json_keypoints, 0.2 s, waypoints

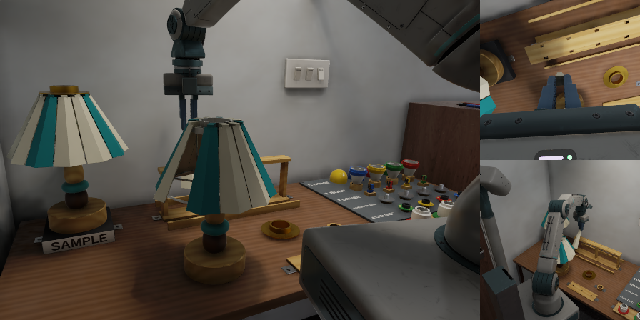R 598 341 1025, 1 0 -100, 6 -100 0, 11. Base. Camera -206 389 1157, 94 -21 -26, -21 -98 2
{"arm": {"points": [597.0, 341.3, 1145.4, 597.0, 356.8, 1025.4, 598.7, 325.9, 1025.4]}, "base": [0.0, 0.0, 0.000]}

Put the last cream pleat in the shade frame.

{"arm": {"points": [574.8, 367.4, 1192.2, 577.2, 381.3, 1072.2, 574.1, 353.2, 1072.2]}}
